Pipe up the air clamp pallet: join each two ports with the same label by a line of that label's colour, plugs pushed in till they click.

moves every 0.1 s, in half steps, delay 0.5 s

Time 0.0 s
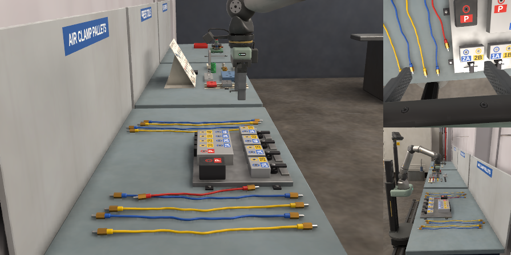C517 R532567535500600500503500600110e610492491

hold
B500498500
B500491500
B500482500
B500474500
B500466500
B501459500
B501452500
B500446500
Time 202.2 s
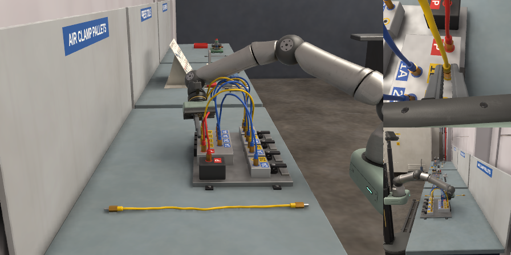C517 R507617593510569429401499485011e581546605

hold
R501522496
R500512498
R500502498
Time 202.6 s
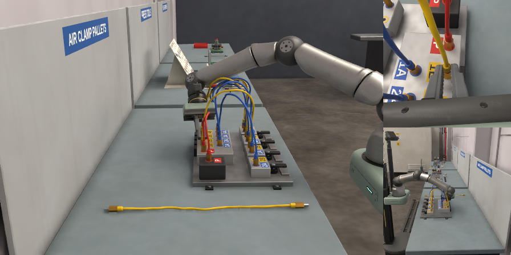C517 R507619593510569428401499485011e581547605

R500494498
R500492498
hold
hold
R500500500500500500500
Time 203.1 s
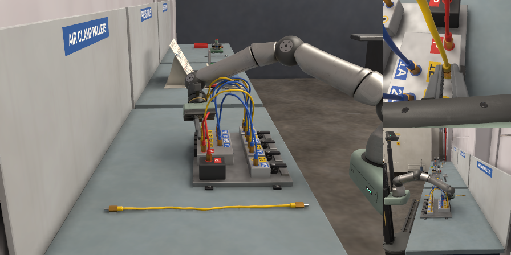C517 R507619593510570429401499485011e581547605

hold
hold
hold
hold
hold
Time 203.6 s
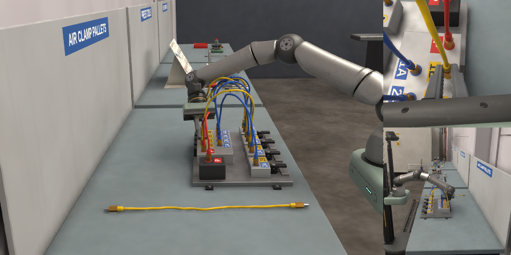C517 R507619593510571430401500485011e581545604

hold
hold
R500500500500500500521
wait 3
R500494502
R498470508506500501500
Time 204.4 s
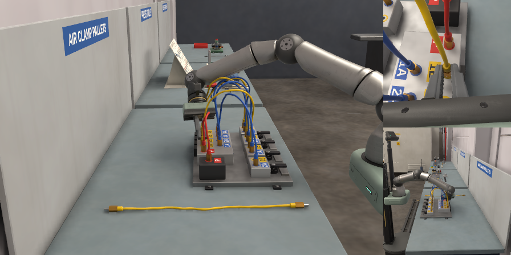C517 R507619593510571431401500485012e581545604

R489446510518498502500
R462440503535490506500
R432444492549482510500
R425444470559488512500
R434444451563498513500
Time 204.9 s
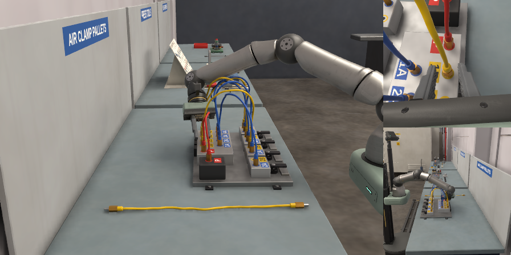C517 R507618593510571431401500486032e581545604

R457444430559514510500
R477450414553528509500
R500454407546538505500
R515464403541546502500
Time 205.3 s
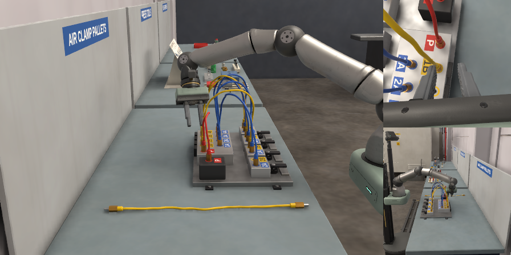C517 R499606594511586451402500478032e577538594

R526472401537550499500
R535474399534554494500
R542482401531558491500
R550488403528560488500
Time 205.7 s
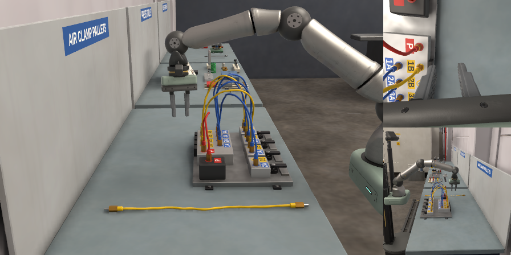C517 R489594579501600493401501488032e577520571

R558494405524560485500
R561502408523560483500
R566508413519560482500
R571514418515560481500
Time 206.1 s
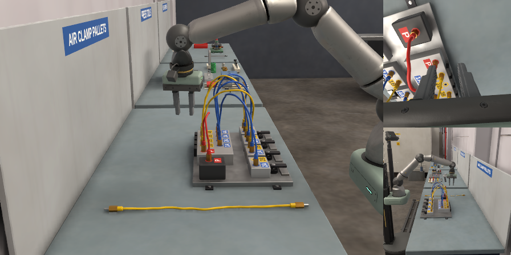C517 R495587557505598521403500525032e580511549

R575522428511558480500
R580528433509554480500
R584536440507552479500
R585544446505550481500
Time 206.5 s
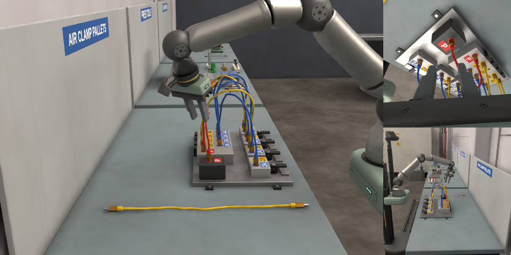C517 R507585536528590532425500566032e578514534

R587554455502546482500
R587560463500542482500
R587566472500536484500
R585572481499530485500
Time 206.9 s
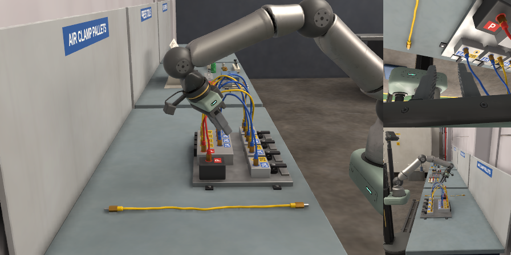C517 R524590519553582524460500591032e577516527

R581574489497526485500
R574570493497522487500
R559554496498518491500
R540536497499512494500
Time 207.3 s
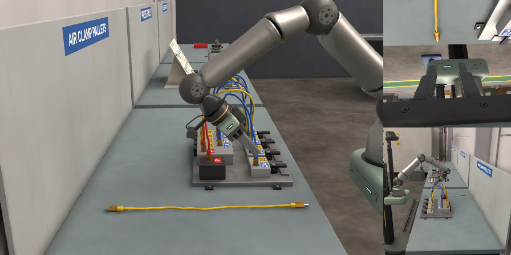C517 R543601509569572505493500600032e579514526

R519518498
R504506499
hold
hold
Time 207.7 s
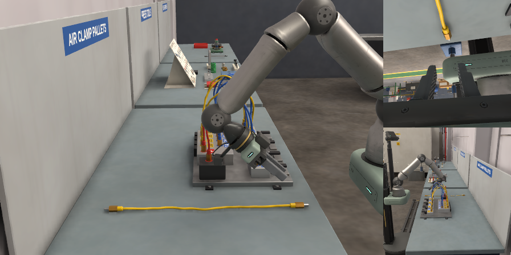C517 R561617506576564489514500599032e578515528

hold
hold
hold
R500500502
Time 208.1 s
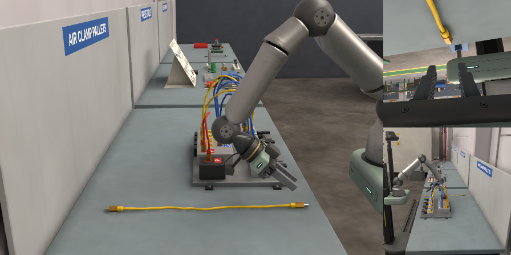C517 R567622505577562485519500598032e577516528

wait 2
R500504500498498500497
R500520500498488500500
R500538500500476500500
R498548500500474500500
R500548500500480500497
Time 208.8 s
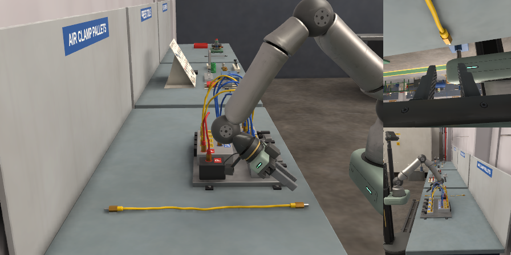C517 R567622506577562485519500598032e577516528

R500544500500488500500
R500536500
R500520500
hold
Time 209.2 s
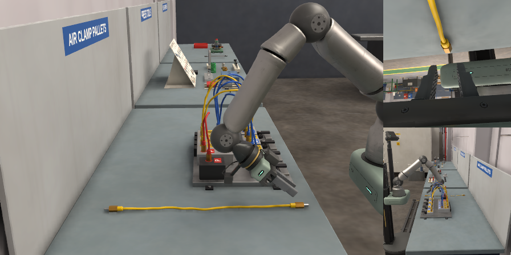C517 R567628506579561494507500600029e575519526

hold
R498500500500500500474
hold
hold
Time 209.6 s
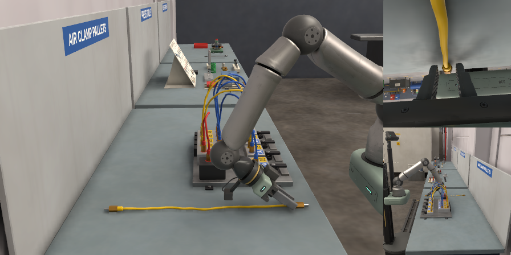C517 R567637506579561500500500600026e570526523

hold
hold
hold
R500470502500498502500
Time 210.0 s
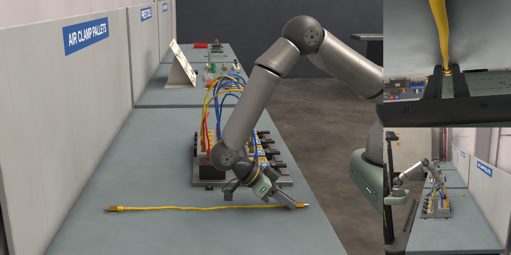C517 R566637506579561500500500600011e570527523

R498440508501494506500
R493420527498478518500
R487410546497464530500
R492412566494462542500
R501424582490466549500
R508440595485476552500
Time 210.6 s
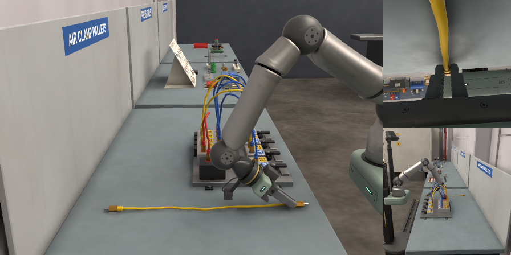C517 R566634506579562500499501600010e571525523

R513452600481484555500
R512464604478488558500
R508474603477490560500
R498488592476490556500
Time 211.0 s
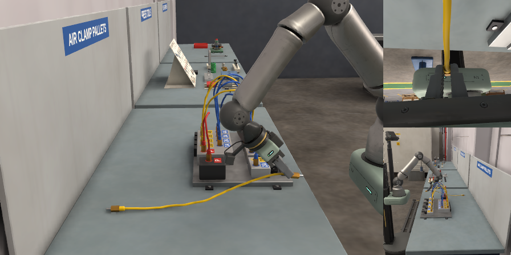C517 R564616515561578514477501597010e589505527

R489496580477490552500
R476500564479490546500
R468504546480486538500
R462508536484484533500
